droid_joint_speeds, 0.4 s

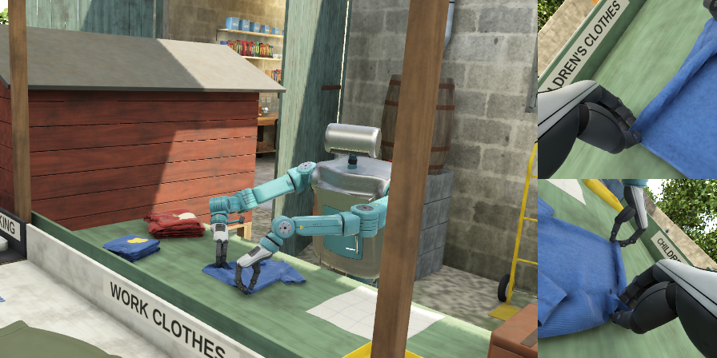R joints 78 28 -54 73 75 -55 -19, 691 -112 29, 13 16 -98, 63 75 21, 12, tips 15 33 124, 21 60 125, 4 61 125. L joints 100 12 -88 46 75 -52 17, 754 96 26, 0 1 -100, -94 34 1, 9, tips 15 -35 124, 21 -59 126, 4 -59 125. Torso joints 166. Base. Camera 1865 1278 718, -69 -69 -20, -72 69 6

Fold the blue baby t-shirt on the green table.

[0.04, 0.02, -0.02, 0.08, -0.13, -0.04, 0.23, 0.77, 0.000, -0.006, 0.000, 0.000, 0.010, 0.000, 0.000, 0.007, -0.001, 0.02, -0.05, 0.00, -0.07, -0.02, -0.03, 0.05, 0.76, 0.000, 0.010, 0.000, 0.000, -0.012, -0.001, 0.000, -0.010, 0.000, 0.000, 0.000, 0.000, 0.000]
